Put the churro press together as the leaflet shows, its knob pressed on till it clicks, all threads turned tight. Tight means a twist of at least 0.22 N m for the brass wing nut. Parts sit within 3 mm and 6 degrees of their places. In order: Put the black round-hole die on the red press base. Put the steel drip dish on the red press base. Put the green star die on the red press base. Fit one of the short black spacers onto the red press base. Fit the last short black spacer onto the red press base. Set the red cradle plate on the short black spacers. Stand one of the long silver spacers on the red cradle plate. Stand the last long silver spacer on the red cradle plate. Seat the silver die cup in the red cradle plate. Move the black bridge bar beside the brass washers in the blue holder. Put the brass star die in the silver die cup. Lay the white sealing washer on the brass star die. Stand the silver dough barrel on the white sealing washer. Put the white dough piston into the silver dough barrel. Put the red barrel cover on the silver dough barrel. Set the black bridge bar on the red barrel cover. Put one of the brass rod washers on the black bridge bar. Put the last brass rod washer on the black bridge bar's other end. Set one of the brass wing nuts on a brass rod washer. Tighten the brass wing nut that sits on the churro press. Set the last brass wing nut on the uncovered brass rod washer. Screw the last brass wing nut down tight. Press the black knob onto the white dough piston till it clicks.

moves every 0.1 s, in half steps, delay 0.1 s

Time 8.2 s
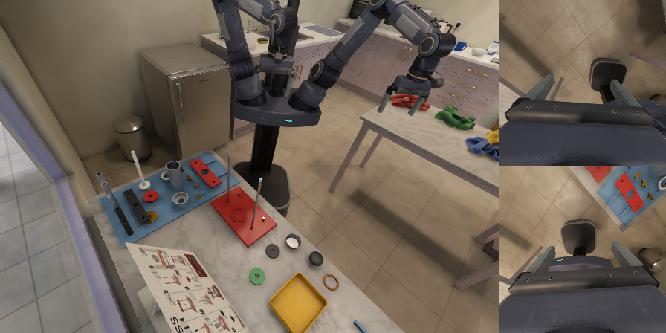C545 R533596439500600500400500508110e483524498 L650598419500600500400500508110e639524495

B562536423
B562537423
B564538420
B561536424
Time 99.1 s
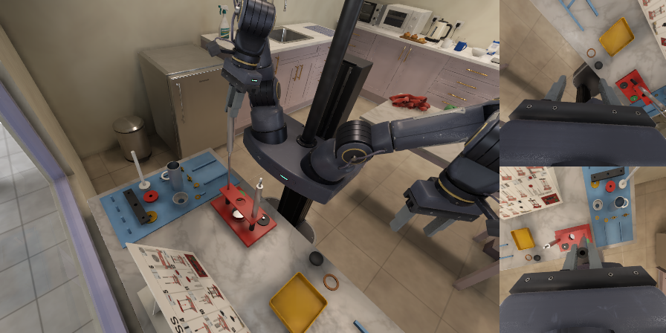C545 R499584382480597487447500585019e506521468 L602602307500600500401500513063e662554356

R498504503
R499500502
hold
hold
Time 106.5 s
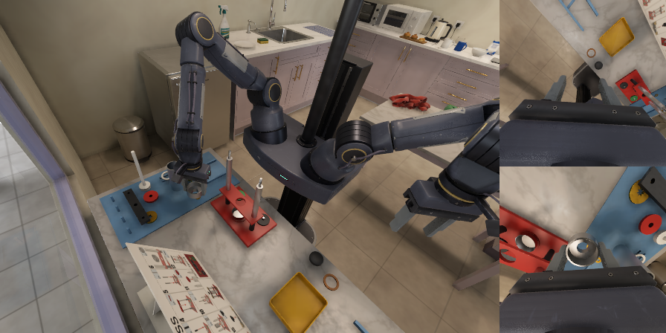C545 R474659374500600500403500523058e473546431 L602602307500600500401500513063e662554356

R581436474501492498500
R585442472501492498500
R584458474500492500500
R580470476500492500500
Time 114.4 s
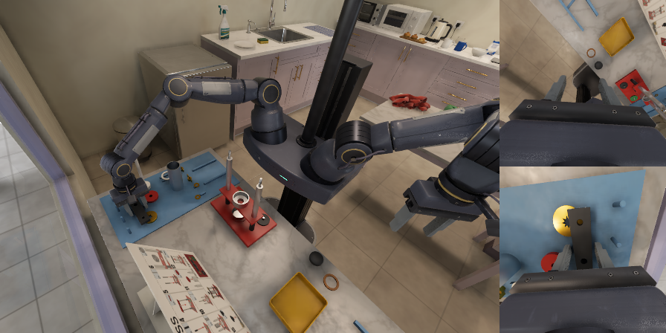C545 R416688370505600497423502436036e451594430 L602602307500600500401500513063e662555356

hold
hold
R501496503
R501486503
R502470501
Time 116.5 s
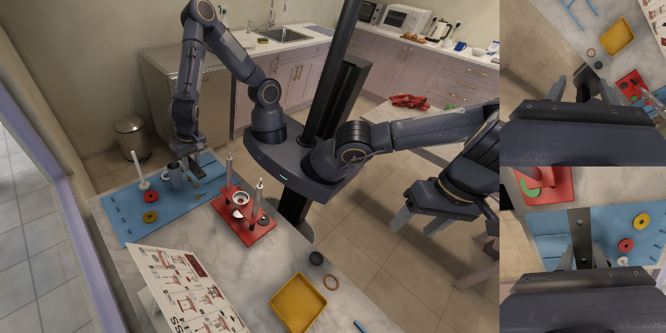C545 R468654400501600499423500436033e470542459 L602602307500600500401500513063e662554356

R540570568502500501500
R526584563
R514584552
R508576543e467540472
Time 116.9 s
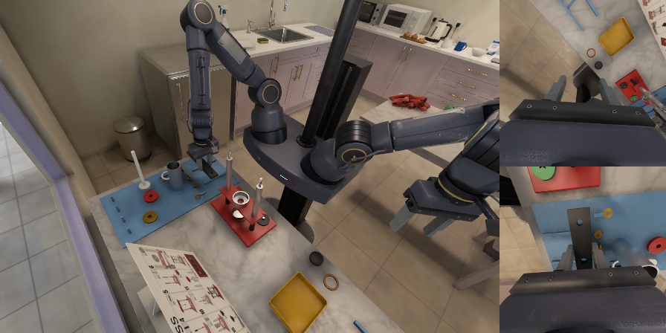C545 R475671413501600500423501436033e466546455 L602602307500600500401500513063e662554356

R505558532e474534476
R503534520501500503500e484522484
R501516510e493512492
Re499502497
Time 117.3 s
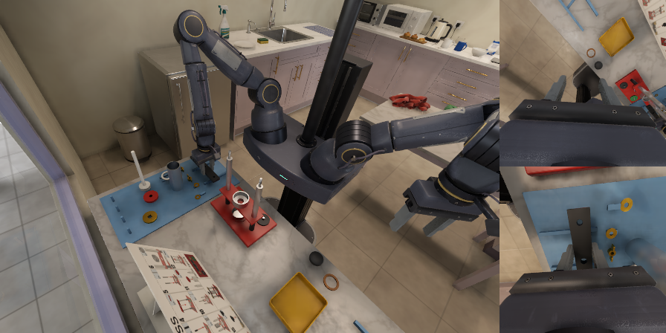C545 R475680418500600500423500436033e462552452 L602602307500600500401500513063e662554356

hold
hold
R501506503
R501516503
R499524502
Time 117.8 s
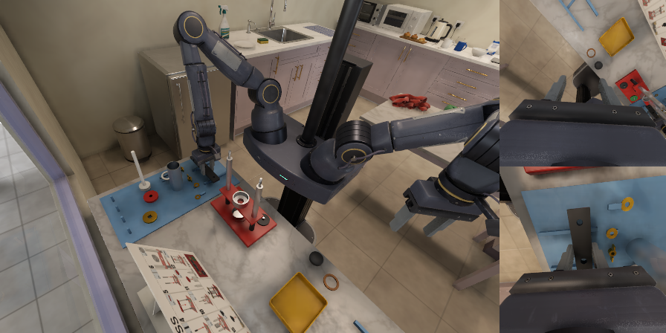C545 R476681418500600500423500436033e461553450 L602602307500600500401500513063e662554356

R499526502
R501522503
R501514503500500500513
hold
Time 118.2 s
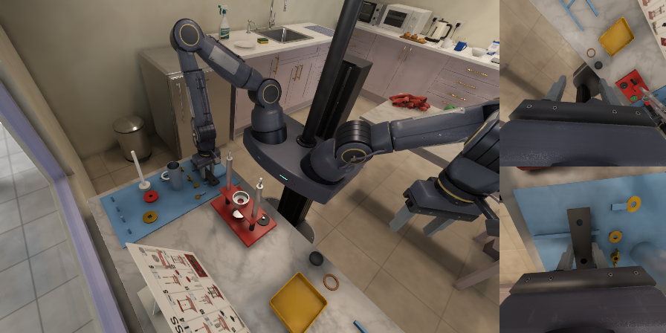C545 R475686418500600500423500436033e459557448 L602602307500600500401500513063e662554356

R502500501
hold
hold
hold
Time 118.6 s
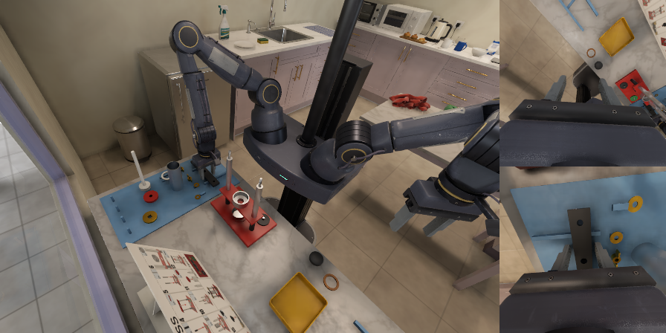C545 R475687418500600500423500436046e459557448 L602602307500600500401500513063e662554356

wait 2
R499488502
R500478500500500500525
R503474490500502500500
R504474477500504500500
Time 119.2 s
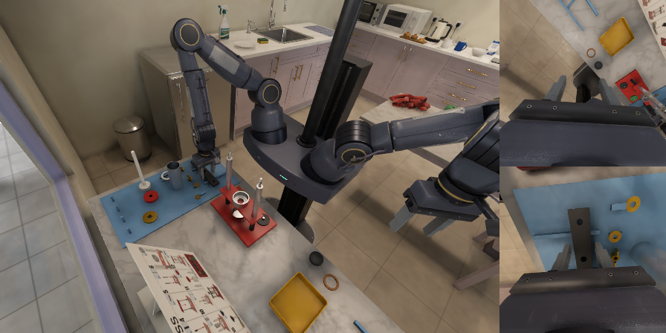C545 R475684418500600500423500436046e461554449 L602602307500600500401500513063e662554356

R500478459500508500500
R496484442500512500500
R478488430500520500500
R457494425498526499500
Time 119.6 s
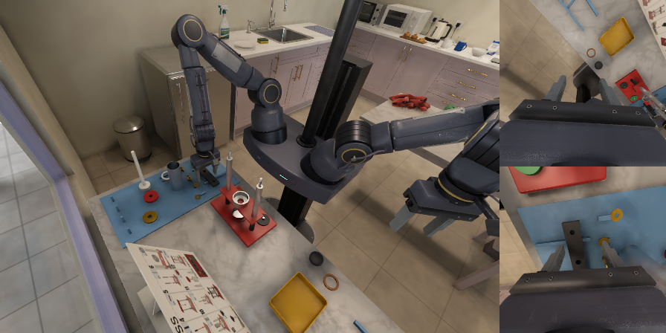C545 R475680407500600501419501442071e462554445 L602602307500600500401500513063e662554356

R441498425498532499500
R434500430499534502500
R429502435499534502500e482538479
R424504434500534500500
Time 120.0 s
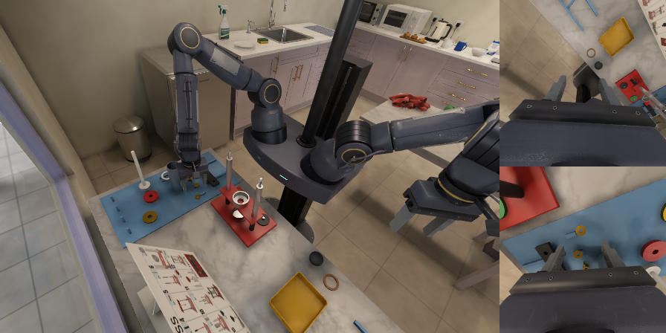C545 R462680391500600500407500462071e458561440 L602602307500600500401500513063e662554356

R421506437500536500500
R422506435499534502500
R423504436499534502500
R424504439499534502500
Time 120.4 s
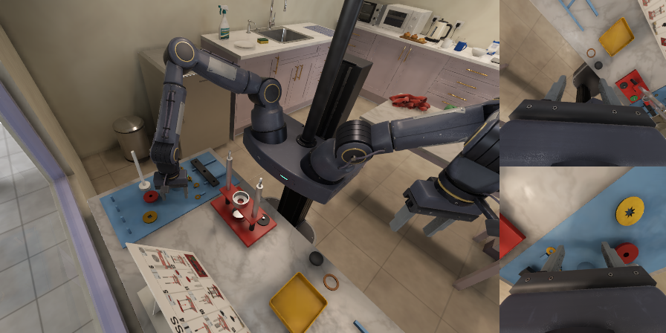C545 R445681377500600500401500487071e456571433 L602602307500600500401500513063e662554356

R428504444499532502500
R438504451499528502500
R455502466499520502500
R474500481499512502500
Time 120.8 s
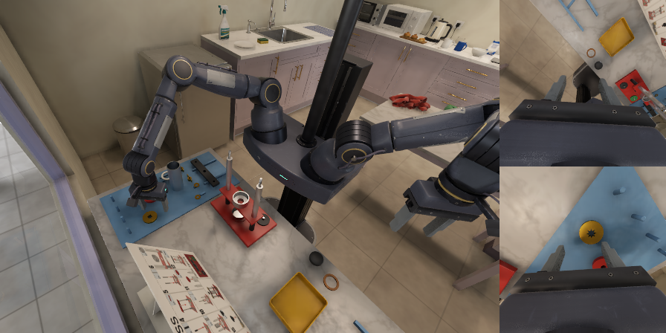C545 R431682365500600500400500510071e456580425 L602602307500600500401500513063e662554356

R488498493
hold
hold
hold
R499508502
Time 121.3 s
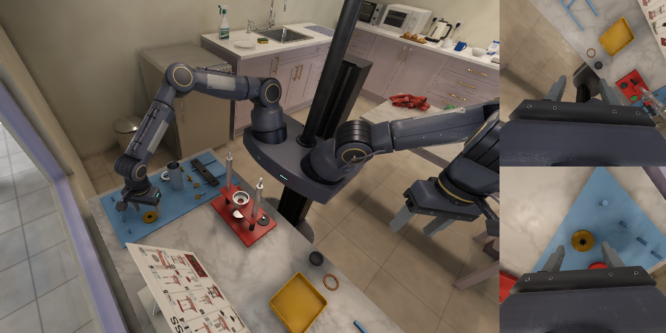C545 R428682364500600500401500513071e456581424 L602602307500600500401500513063e662554356

R499516502
R499526502e494528499
R500528500e494530499
R501522503e497520498
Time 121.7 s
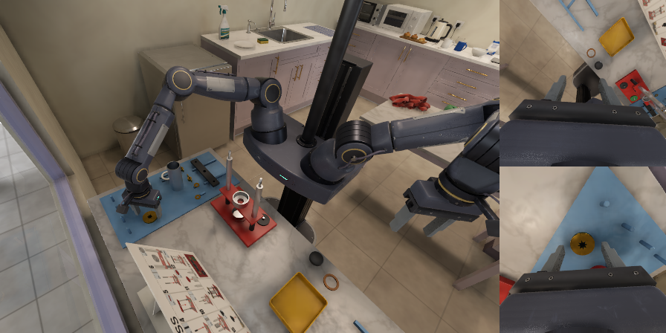C545 R428687363500600500401500513071e455586424 L602602307500600500401500513063e662554356

R499512502e501508494
hold
hold
hold
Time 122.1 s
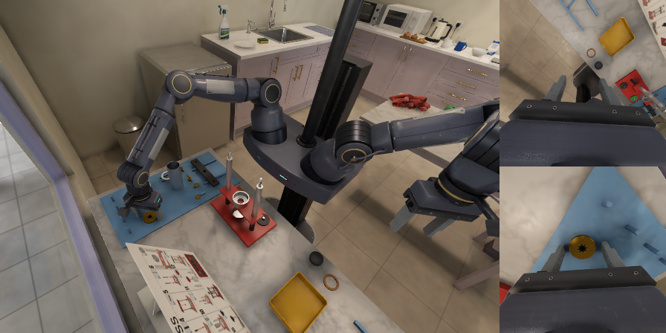C545 R428689363500600500401500513071e455587423 L602602307500600500401500513063e662554356

R501500503500502500475
hold
R502498501
hold
hold
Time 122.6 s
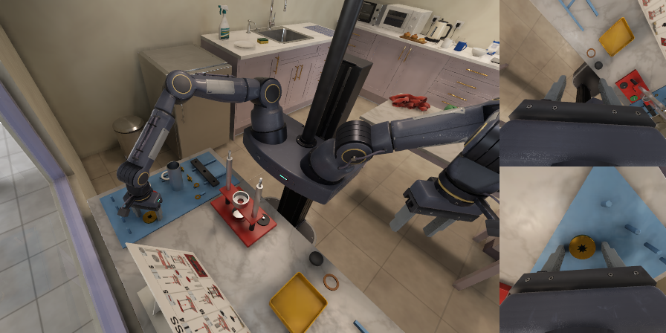C545 R428689363500600500401500514063e455587423 L602602307500600500401500513063e662554356

hold
hold
hold
R501492503
R501480503
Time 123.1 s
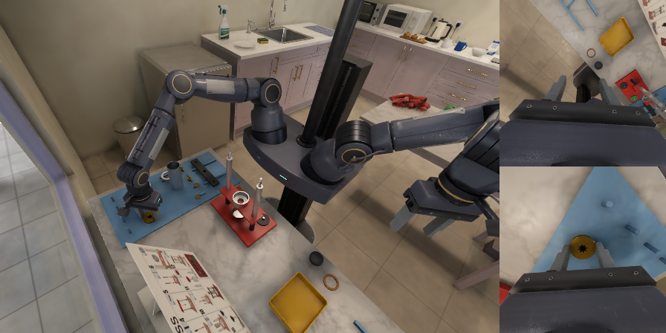C545 R428689363500600500401500514050e455587423 L602602307500600500401500513063e662554356

R508464502
R522452501
R541442500
R564434500
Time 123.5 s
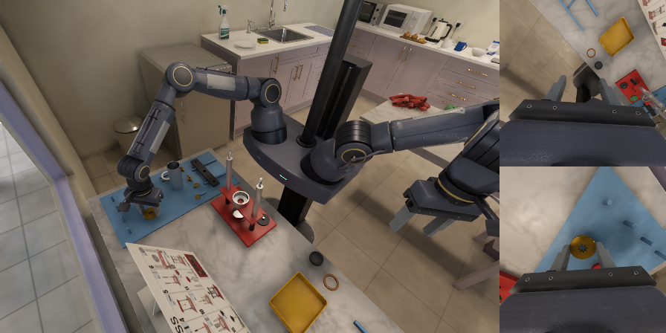C545 R433680363499600500401499514050e457578425 L602602307500600500401500513063e662554356

R580430501
R587428501
R589428502e526436515
R587428501e527442513
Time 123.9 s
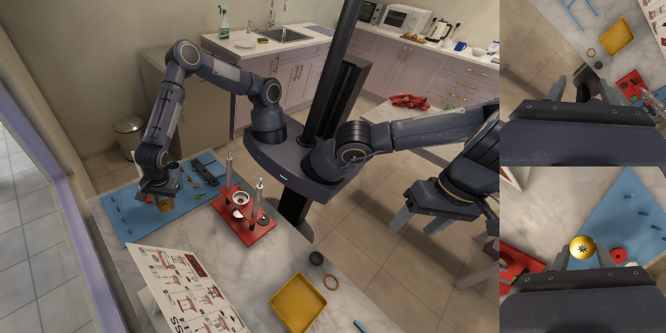C545 R450665363499600500401499514050e462562427 L602602307500600500401500513063e662554356

R587428501e533442511
R587432501e536444509
R591434501
R593438502
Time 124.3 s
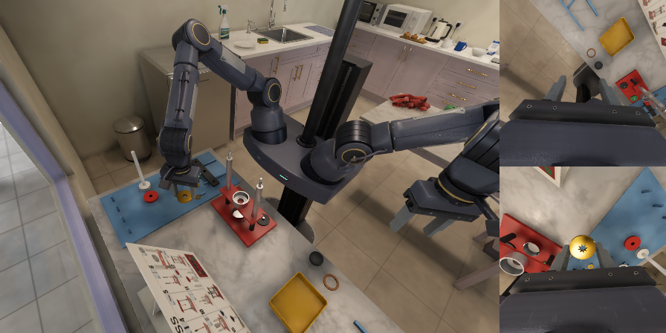C545 R469650363499600500401499514050e470550429 L602602307500600500401500513063e662554356

R598452502
R604466499
R603488501
R593512502
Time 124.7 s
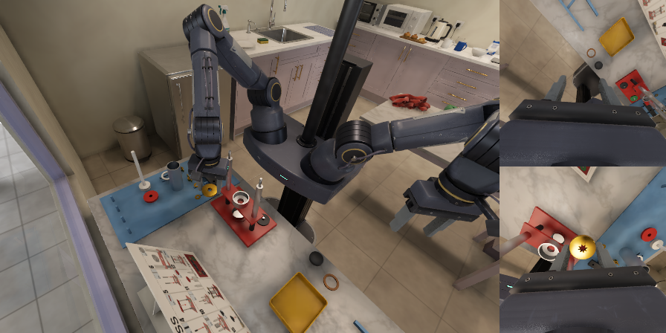C545 R491643362499600500401499514050e478543427 L602602307500600500401500513063e662554356

R574526503
R547526501
R524516502
R508506502498498499500
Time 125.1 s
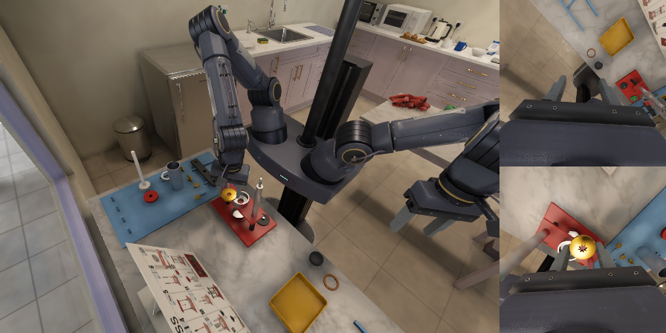C545 R502649362499600500401499514050e482543422 L602602307500600500401500513063e662554356

hold
hold
hold
R509502508
R519510515
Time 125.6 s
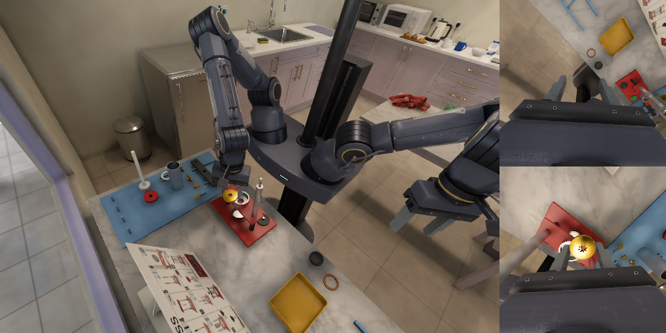C545 R502649362500600500401500513050e482543421 L602602307500600500401500513063e662554356

R532520525
R541526530
R536528525
R526526519
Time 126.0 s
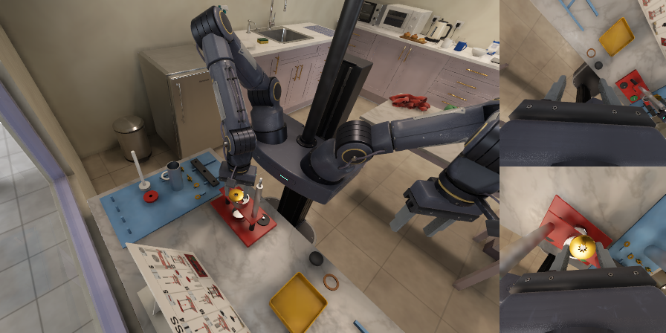C545 R509654367500600500401500513050e485542419 L602602307500600500401500513063e662554356

R512518511
R503512506e494510494
R501508503
R499506502
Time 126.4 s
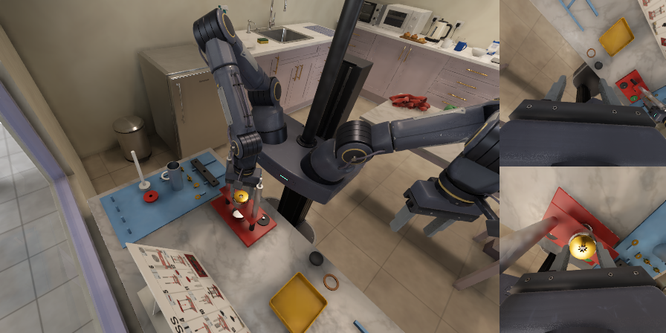C545 R512658368500600500401500513050e485544417 L602602307500600500401500513063e662554356

hold
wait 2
R501498503500500500513
hold
hold
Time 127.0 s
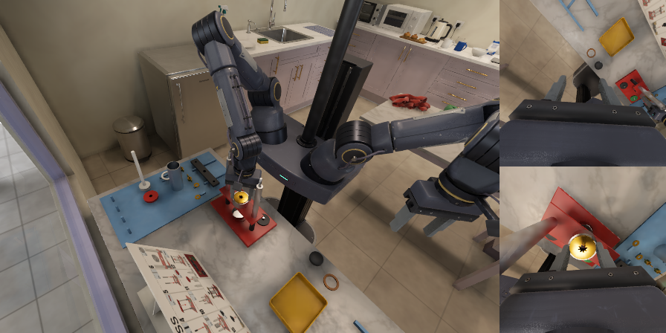C545 R512659368500600500401500513050e485544416 L602602307500600500401500513063e662554356

hold
hold
R498500503
R498494503
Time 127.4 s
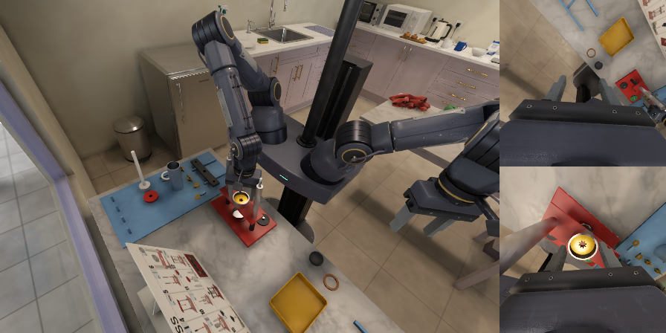C545 R512659368500600500401500513063e485544417 L602602307500600500401500513063e662554356

R501484503
R493472501500500500509
R477466496
R457458494500502500500
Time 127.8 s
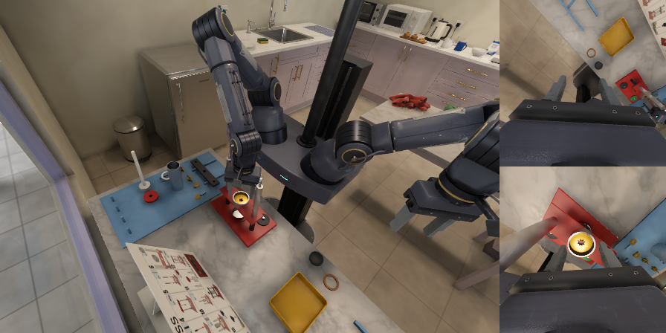C545 R510654368500600500401500513063e484542420 L602602307500600500401500513063e662554356

R439450493500506500500
R429450504500514500500
R422464520500524500500
R426482534500532500500
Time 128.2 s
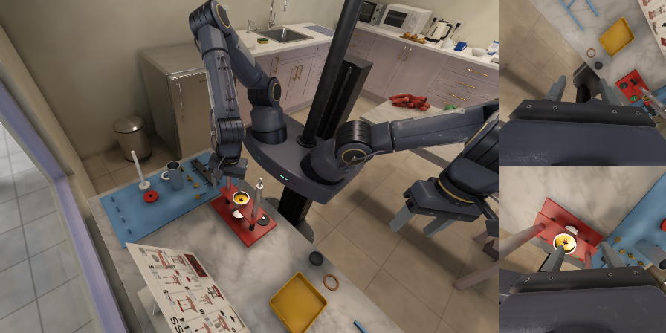C545 R495644368500600500403500523072e481540430 L602602307500600500401500513063e662554356

R432492540500536500500
R440500542500536500500
R443504544500536500500
R446506543500536500500
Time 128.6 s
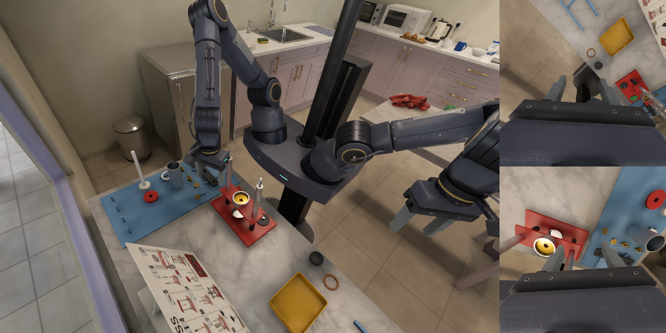C545 R481644377500600500413500549072e479537439 L602602307500600500401500513063e662554356

R448506544499536502500
R448506544499536502500e491498532
R449506542500536500500
R448506544500536500500
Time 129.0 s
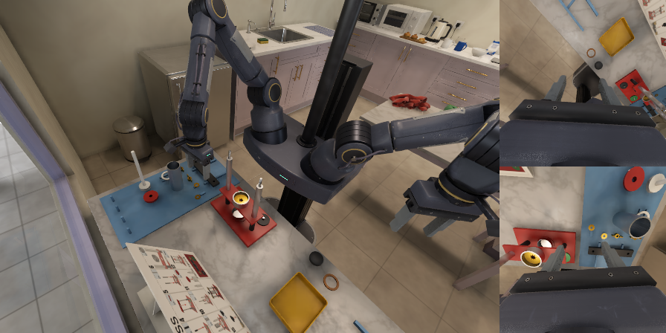C545 R470646385500600500429500570072e478537445 L602602307500600500401500513063e662554356

R447506546500536500500
R447506546500536500500
R449506542500536500500
R449506542500536500500
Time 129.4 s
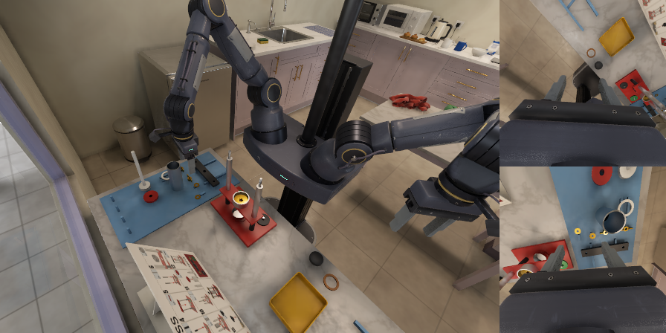C545 R459647395500600500450500587072e477536450 L602602307500600500401500513063e662554356

R446506543500536500500
R446506543500536500500
R449506542500536500500
R449510542502536501500
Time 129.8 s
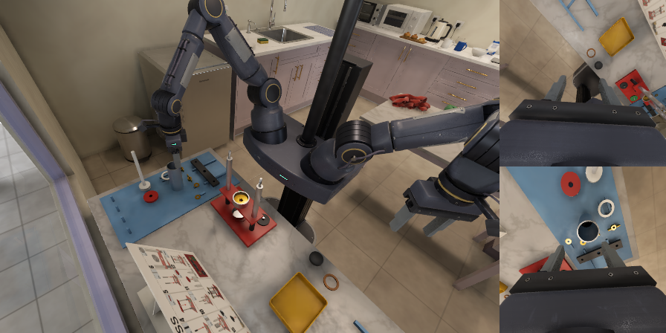C545 R447649403501600500475500597072e475537454 L602602307500600500401500513063e662554356

R448514544501536503500
R449526542499536502500
R448544544500536500500
R455566539500532500500
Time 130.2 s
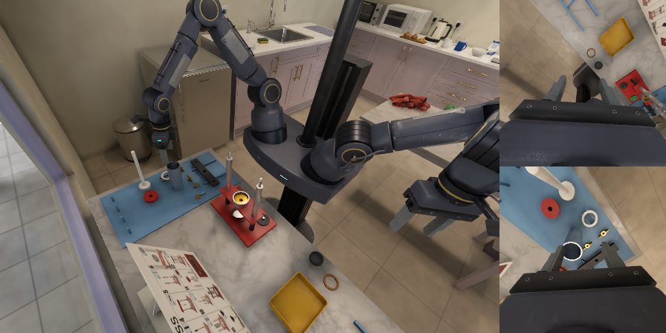C545 R436655412500600500502500600072e472541455 L602602307500600500401500513063e662554356

R466584527500524500500
R481592517499514502500e453556482
R493590508
R501574503
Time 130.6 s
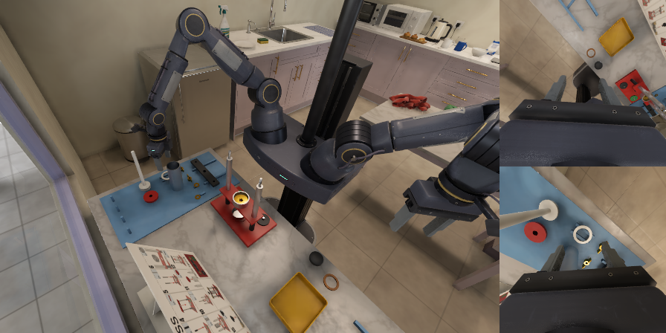C545 R431674416500600500514500599072e462552451 L602602307500600500401500513063e662554356

R500548500
R500526500500500500500
R502508501
hold
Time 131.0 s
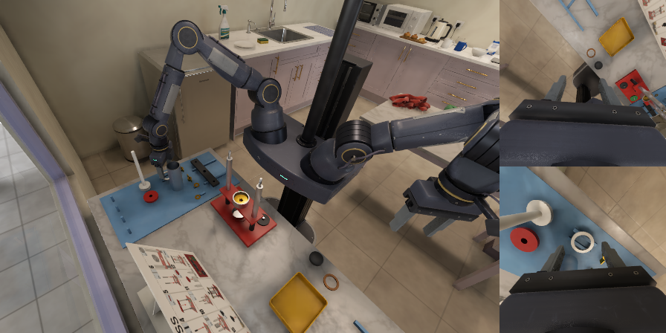C545 R431681416500600500514500599072e459557448 L602602307500600500401500513063e662554356

hold
hold
R502506501
R502516501
R502524501
